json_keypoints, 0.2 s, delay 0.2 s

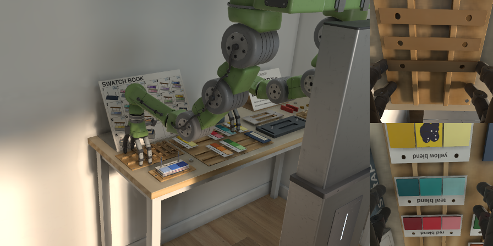R 577 -211 44, 0 0 -100, -100 -2 0, 125, tips 18 -70 146, 18 71 147, -18 70 146, -18 -71 146. L 564 266 15, 0 0 -100, -100 -2 0, 116, tips 18 67 147, 18 -65 147, -18 -60 148, -18 59 148. Base. Camera -585 902 711, 73 -56 -39, -59 -81 4
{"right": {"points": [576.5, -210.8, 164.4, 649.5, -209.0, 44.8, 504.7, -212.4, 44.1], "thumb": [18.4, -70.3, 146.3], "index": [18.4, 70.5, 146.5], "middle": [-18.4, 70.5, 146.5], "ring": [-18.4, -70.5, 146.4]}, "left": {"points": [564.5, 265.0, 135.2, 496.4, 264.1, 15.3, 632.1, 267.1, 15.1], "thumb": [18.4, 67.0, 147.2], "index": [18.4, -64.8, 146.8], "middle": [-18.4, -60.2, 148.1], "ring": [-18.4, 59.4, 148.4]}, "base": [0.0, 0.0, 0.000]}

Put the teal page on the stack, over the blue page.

{"right": {"points": [576.9, -210.4, 164.5, 649.7, -208.6, 44.8, 505.2, -212.0, 44.2], "index": [18.4, 70.5, 146.6], "middle": [-18.4, 69.8, 146.6]}, "left": {"points": [563.8, 264.8, 175.3, 502.9, 263.8, 55.5, 623.8, 266.5, 55.0], "thumb": [18.4, 60.9, 148.5], "index": [18.4, -55.7, 148.6], "middle": [-18.4, -56.4, 149.3], "ring": [-18.4, 56.7, 149.5]}, "base": [0.1, 0.0, 0.000]}
